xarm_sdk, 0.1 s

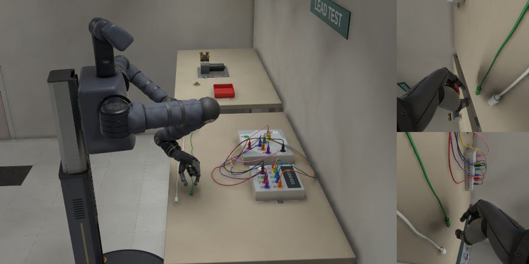R 331 -126 51, -11 -77 -63, 98 -18 5, 11, tips 15 28 124, 16 65 126, 6 43 74, -10 40 66, -21 39 60. L 449 521 51, 14 76 -63, -99 14 -5, 10, tips 15 -29 124, 15 -65 126, 6 -43 74, -10 -40 66, -21 -39 59. Base. Camera 86 -1652 1008, 16 89 -43, 98 -19 -2
right.set_servo_cartesian([330.8, -125.8, 50.5, 175.2, 50.8, 75.9])
right.set_gripper_position(97)
right.move_thumb(15.2, 28.3, 124.2)
right.move_index(15.7, 65.1, 125.7)
right.move_middle(5.8, 43.5, 74.2)
right.move_ring(-9.9, 40.1, 66.3)
right.move_little(-21.1, 38.7, 59.9)
left.set_servo_cartesian([449.4, 521.4, 50.9, -175.1, 50.9, -94.4])
left.set_gripper_position(91)
left.move_thumb(15.0, -28.7, 124.5)
left.move_index(15.5, -64.8, 125.6)
left.move_middle(6.0, -43.1, 74.4)
left.move_ring(-9.6, -39.9, 66.2)
left.move_little(-21.3, -39.1, 59.4)
base.move(0.0, 0.0, 0.0)

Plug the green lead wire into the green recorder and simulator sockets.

right.set_servo_cartesian([331.2, -126.0, 41.5, 175.2, 50.8, 73.4])
right.set_gripper_position(93)
right.move_thumb(15.2, 28.9, 124.4)
right.move_index(15.5, 65.0, 125.7)
right.move_middle(5.7, 43.7, 74.3)
right.move_ring(-10.0, 40.1, 66.8)
right.move_little(-20.9, 38.6, 60.0)
left.set_servo_cartesian([449.4, 521.6, 41.6, -175.1, 50.8, -93.9])
left.set_gripper_position(90)
left.move_thumb(15.1, -28.2, 124.8)
left.move_index(15.3, -64.8, 125.6)
left.move_middle(5.9, -43.1, 74.5)
left.move_ring(-9.6, -39.9, 66.4)
left.move_little(-21.6, -39.5, 59.2)
base.move(-0.1, 0.0, 0.0)
